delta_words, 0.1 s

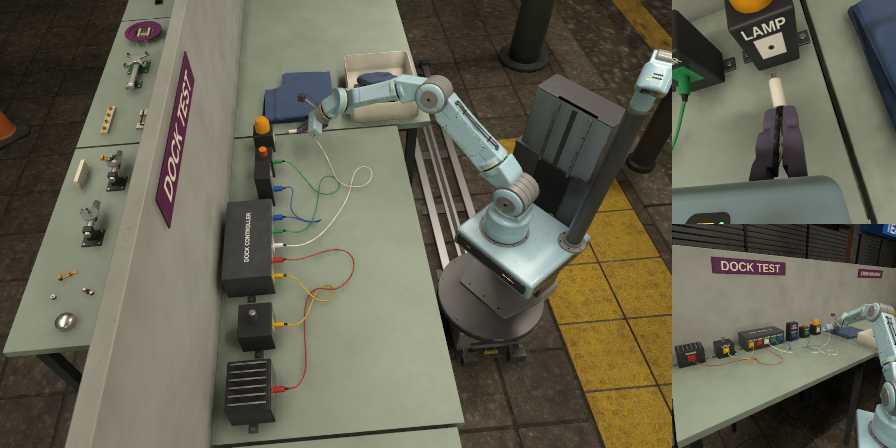R -183 1225 1450, -80 60 -1, 0 2 100, 5. Base. Camera 1297, -4 77 63, 100 5 0

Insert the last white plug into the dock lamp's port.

R left 25 down 16 near 2 cw 1 close 5 B500500500
